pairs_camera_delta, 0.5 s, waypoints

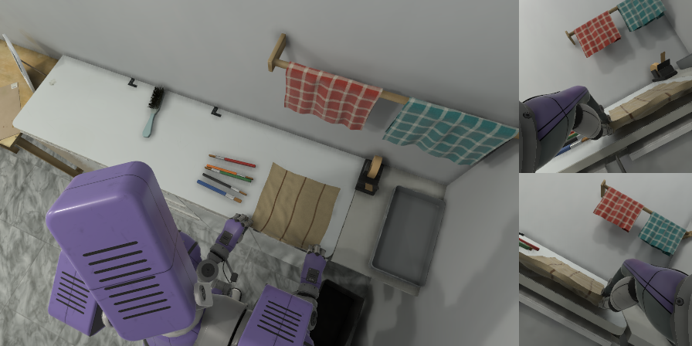R 174 255 1111, 19 -33 92, 25 -89 -37, 0, tips 14 41 125, 21 50 125, 4 49 126, -13 47 122. L -39 174 1160, 45 -24 86, -25 89 38, 0, tips 15 -41 125, 23 -50 126, 4 -46 124, -12 -47 122. Base. Camera 1965, -8 -36 -93

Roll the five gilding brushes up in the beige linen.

R: position x=-6 y=+18 z=+3 rotation rx=+1.7 ry=+0.4 rz=+0.0 thumb thumb_x=+3 thumb_y=+18 thumb_z=-6 index index_x=-1 index_y=-10 index_z=-4 middle middle_x=+0 middle_y=-5 middle_z=-2 ring ring_x=+0 ring_y=+0 ring_z=+0 | L: position x=-6 y=+18 z=+3 rotation rx=+1.6 ry=+0.6 rz=-0.3 thumb thumb_x=+2 thumb_y=-16 thumb_z=-6 index index_x=-3 index_y=+11 index_z=-4 middle middle_x=+0 middle_y=+1 middle_z=-1 ring ring_x=+0 ring_y=+0 ring_z=+0 | base forward=+0 left=+0 turn_left=+0.0
